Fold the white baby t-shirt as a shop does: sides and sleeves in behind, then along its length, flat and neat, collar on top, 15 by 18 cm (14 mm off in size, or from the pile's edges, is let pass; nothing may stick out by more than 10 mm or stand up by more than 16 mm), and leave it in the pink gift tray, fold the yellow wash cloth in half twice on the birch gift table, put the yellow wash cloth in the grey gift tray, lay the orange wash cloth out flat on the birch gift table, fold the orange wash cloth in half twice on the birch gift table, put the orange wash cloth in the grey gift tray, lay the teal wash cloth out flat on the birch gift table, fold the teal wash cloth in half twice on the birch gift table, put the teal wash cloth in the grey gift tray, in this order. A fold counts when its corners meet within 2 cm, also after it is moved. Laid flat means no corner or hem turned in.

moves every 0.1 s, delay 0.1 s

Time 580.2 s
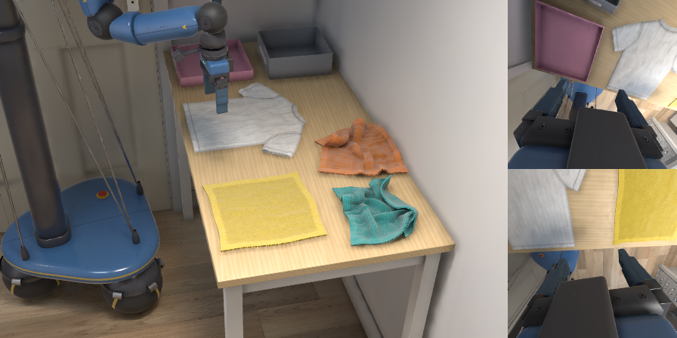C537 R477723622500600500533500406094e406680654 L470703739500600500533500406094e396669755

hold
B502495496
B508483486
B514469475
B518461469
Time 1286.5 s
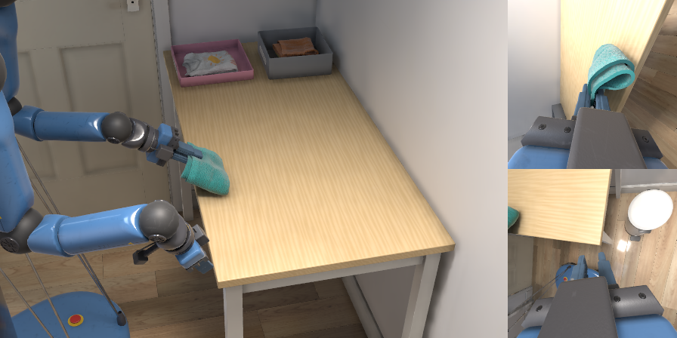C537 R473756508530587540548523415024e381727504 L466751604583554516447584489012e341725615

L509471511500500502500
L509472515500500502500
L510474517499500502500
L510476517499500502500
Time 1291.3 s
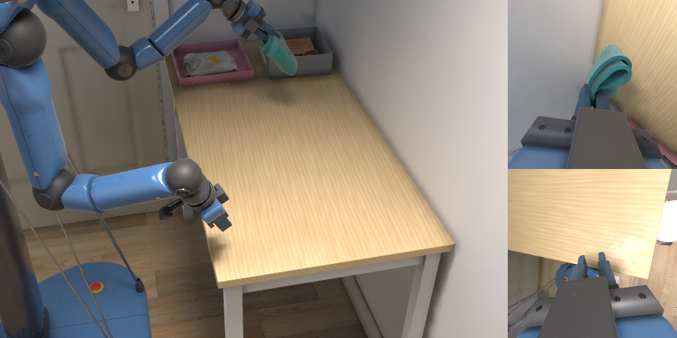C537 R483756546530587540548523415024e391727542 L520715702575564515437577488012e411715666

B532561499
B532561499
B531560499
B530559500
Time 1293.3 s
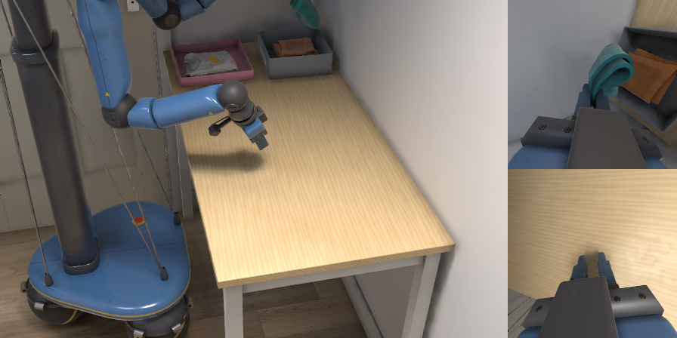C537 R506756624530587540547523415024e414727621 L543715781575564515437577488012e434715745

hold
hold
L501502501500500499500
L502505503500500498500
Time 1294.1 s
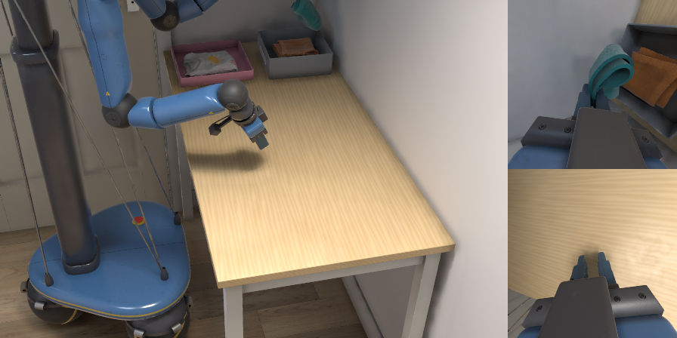C537 R506756624530587540547523415024e414727621 L545718782579560515441580489012e432716745

L505513504501499494500
L505514503501500494500
L505514502501500495500
L505514501501500496500
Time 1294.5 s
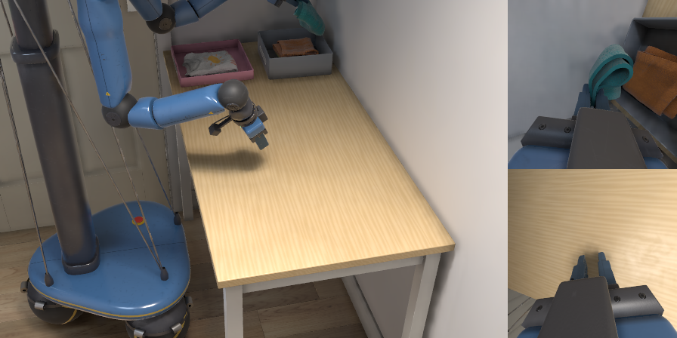C537 R506756624530587540547523415024e414727621 L547724784583553516448585490012e429718744

L505515500501500497500
L504515500501500497500
L504514500501500497500
L503514501501500497500
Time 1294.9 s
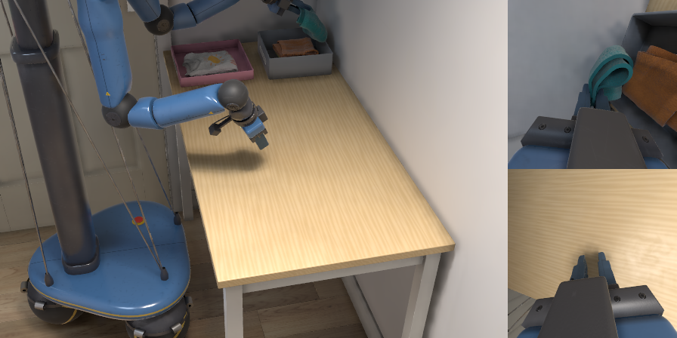C537 R506756624530587540547523415024e414727621 L550731784586548517453588491012e427718743

L499514500500500499500
L496513499
L493512498500500501500
L490512498500500502500
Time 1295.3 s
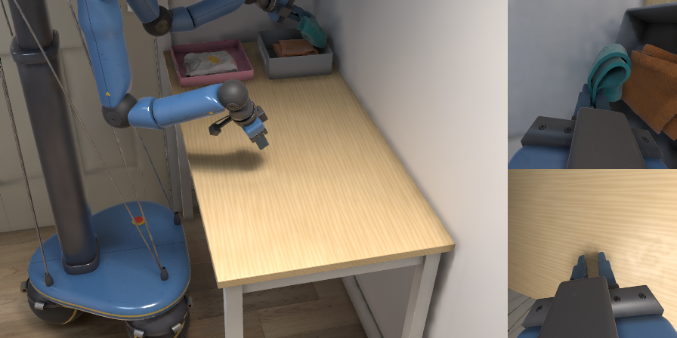C537 R506756624530587540547523415024e414727621 L550737784587547517454588491012e426719742

L488511498499500503500
L488510498499500503500
L488511498499500504500
L488511497499500504500
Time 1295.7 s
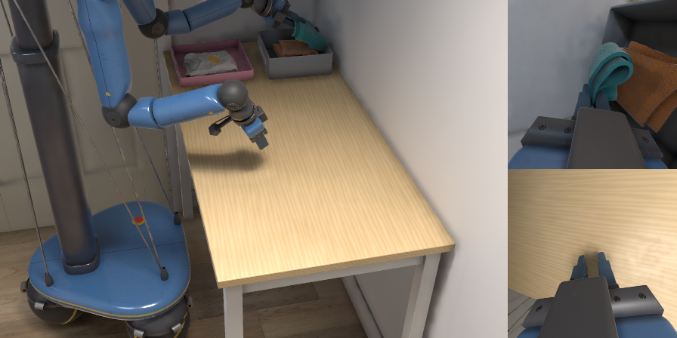C537 R506756624530587540547523415024e414727621 L545742784585550517451586490012e423721741

L488508498499500504500
L487509498499500505500
L487508497499500506500
L487507497499500507500
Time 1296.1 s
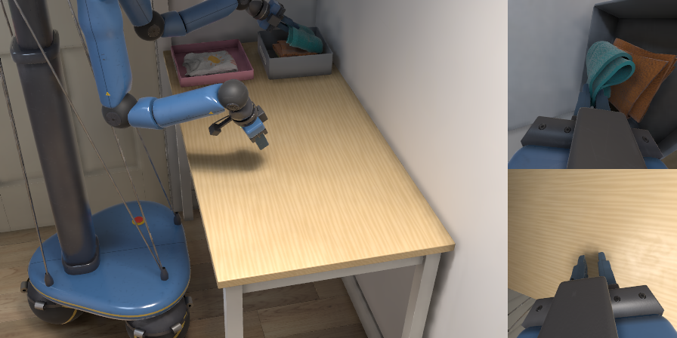C537 R506756624530587540547523415024e414727621 L539747782580557516444582489012e419722740

L487506498499500507500
L488505498499500506500
L491504498499500505500
L494503498499500504500
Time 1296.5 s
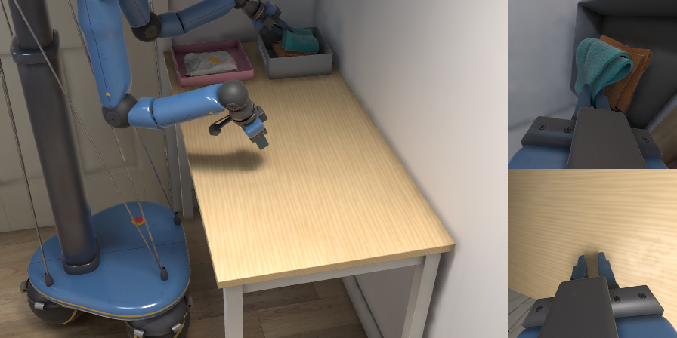C537 R506756624530587540547523415024e414727621 L534750781575564515437577488012e418723739

L497501499
hold
L500500500500500501500
hold
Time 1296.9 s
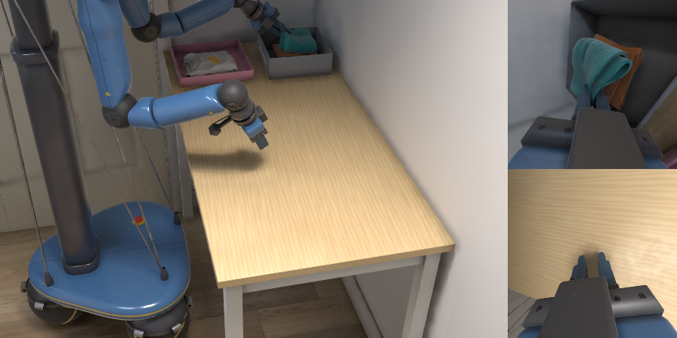C537 R506756624530587540547523415024e414727621 L532751781573567515435575487012e418723739

hold
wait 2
L499499500500500499500
L499499500500500497500
L499500500501500495500
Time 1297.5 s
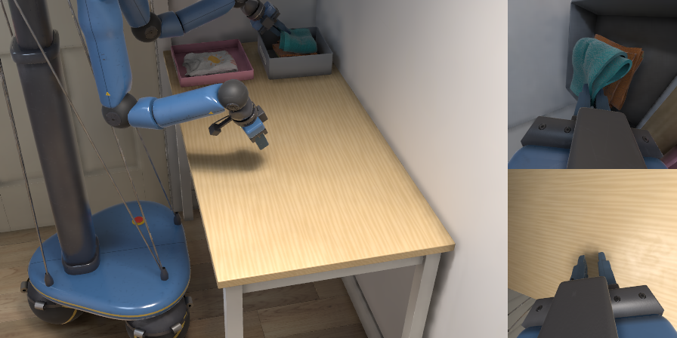C537 R506756624530587540547523415024e414727621 L532750781573566515435575487012e417723739

L498500500501500494500
L498500499501500493500
L498500499502500493500
L499500500502500493500
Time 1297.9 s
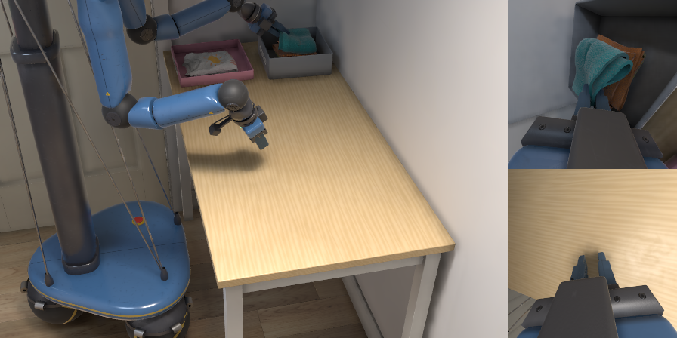C537 R506756624530587540547523415024e414727621 L532750781579559516442580488012e414724738

L499500500501500494500
L499500500501500495500
L498500500501500496500
hold
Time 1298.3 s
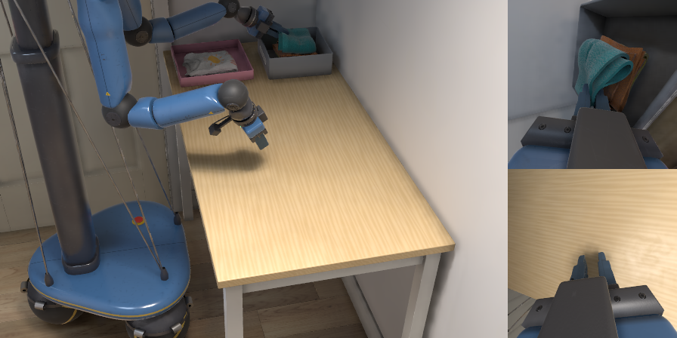C537 R506756624530587540547523415024e414727621 L531751781584552517449586490012e410725736

L500499500500500499500
hold
L500500500
L500500500500500500530
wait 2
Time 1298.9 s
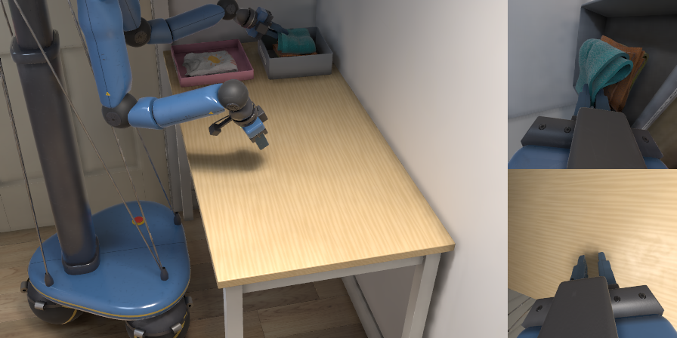C537 R506756624530587540547523415024e414727621 L531751781585550517451586490012e409725736

hold
hold
hold
hold
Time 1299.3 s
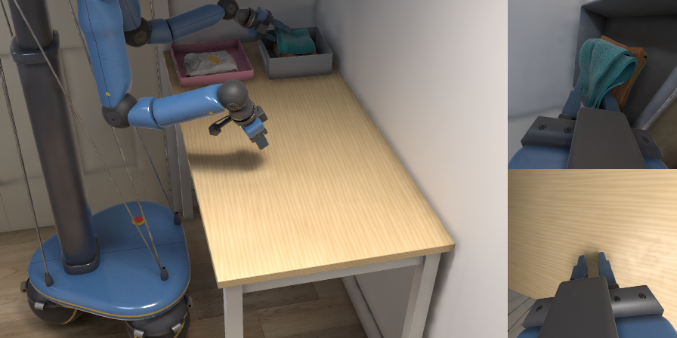C537 R506756624530587540547523415024e414727621 L531751781585550517451587490042e409725736

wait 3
L498499499500500501500
L496499499500500503500
L494498499499500504500
L493497498498500505500
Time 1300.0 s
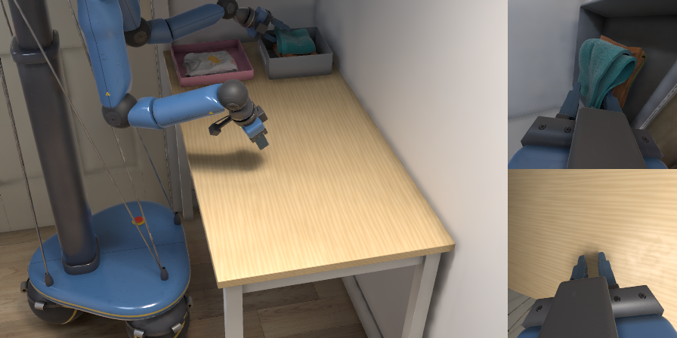C537 R506756624530587540547523415024e414727621 L530751781584552517449585490042e409725736

L491496498498500507500
L490496498499500508500
L489495498499500507500
L488493497498500507500
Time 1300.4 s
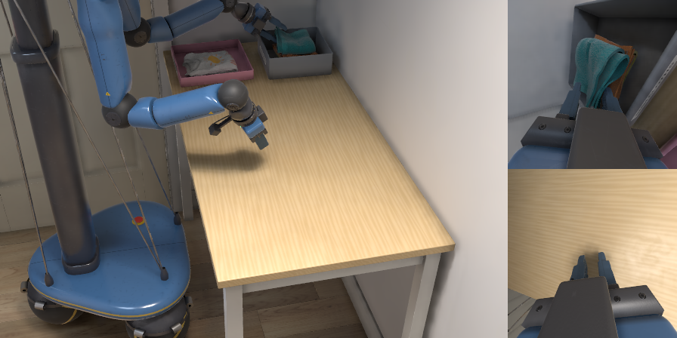C537 R506756624530587540547523415024e414727621 L526749780578560516441580488042e409725736

L488492498498500507500
L490491498499500507500
L491491498499500507500
L492490499499500506500
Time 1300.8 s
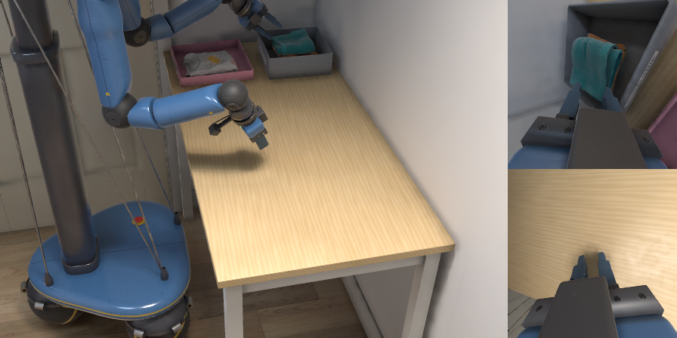C537 R506756624530587540547523415024e414727621 L521745779571569514432572487042e410725736

L493489500499500506500
L493489500498500506500
L494488501499500505500
L495489502499500505500
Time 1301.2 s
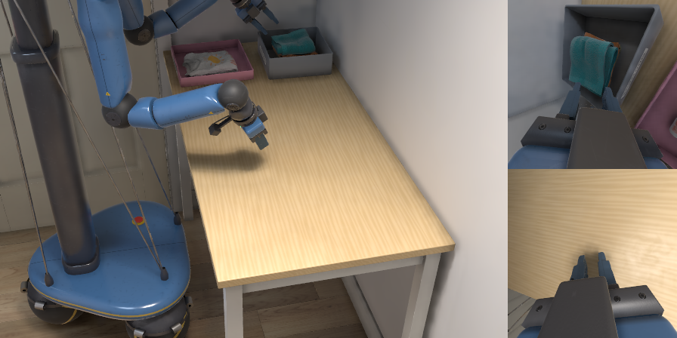C537 R506756624530587540547523415024e414727621 L518741779564575513426566485042e413724738

L497492501499500504500
L499494501
L499496500500500501500
hold
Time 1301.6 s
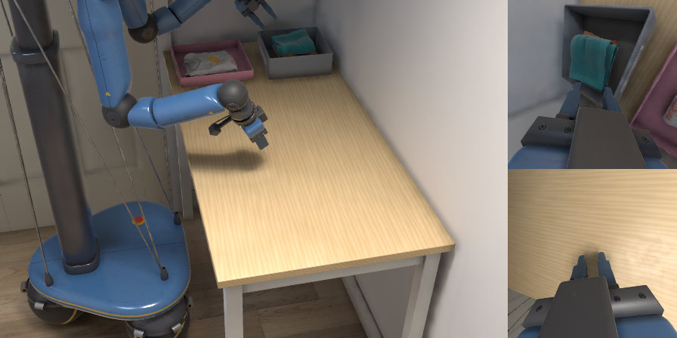C537 R506756624530587540547523415024e414727621 L517737779561578512423562485042e415723739

L500500500
hold
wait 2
R499497500500500499540 L497496498500500500540
R497494499500500499540 L494492495500500501540
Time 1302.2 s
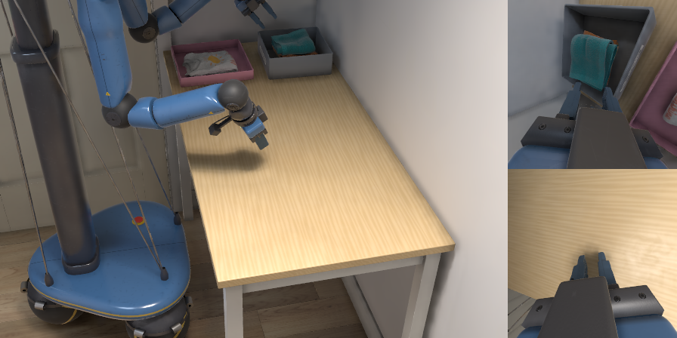C537 R506756624530587540547523415024e414727621 L517737779561579512423562485042e416723739

R495491499500500498540 L490489492499500501540
R493488499500501497540 L487487491499500501540
R492486498500501497540 L485485489500500501540
R492485498501500497539 L484484486500500501536
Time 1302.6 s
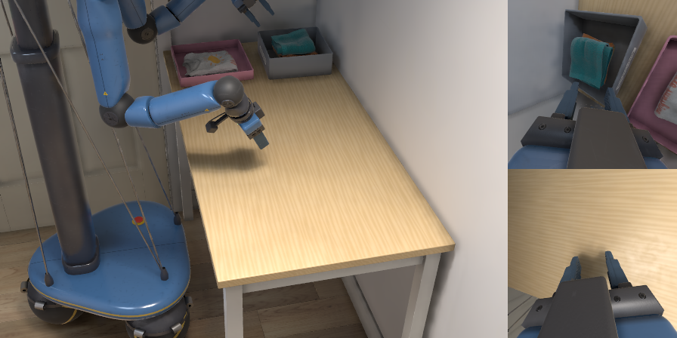C537 R504752624533586539547521415055e412727622 L513733776560579512422561484058e414724738

R492485499501500496500 L483485485500500502500
R492485499500501496500 L483487485
R492485498500501497500 L484489484499501501500
R492485498500501497500 L484490483499501501500
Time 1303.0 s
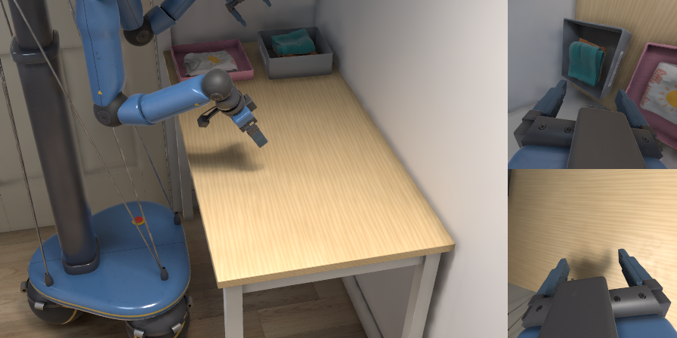C537 R501746623538584540548519414094e408727623 L505726770558581512421559484094e411725736

R492485499501500496500 L483491482500500502500
R492485499501500496500 L483492481
R492484498500501497500 L484493480
R492485499500501497500 L484493480499500501500
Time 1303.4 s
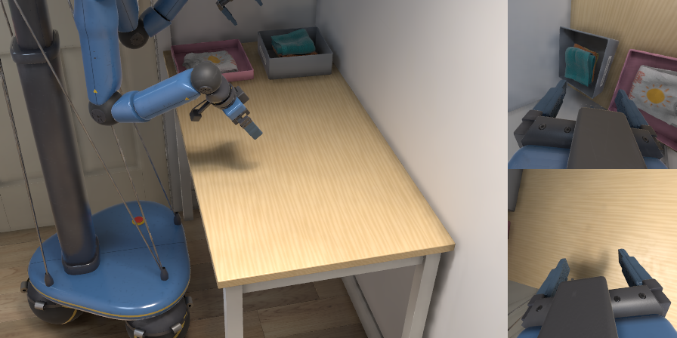C537 R497738623543581540548516414094e404727624 L497722761557582512420558484094e406726733

R493486499500500497500 L485495481
R494488499500500497500 L487496482500500501500
R495490499500500497500 L490498485
R497493499 L493499490499500501500
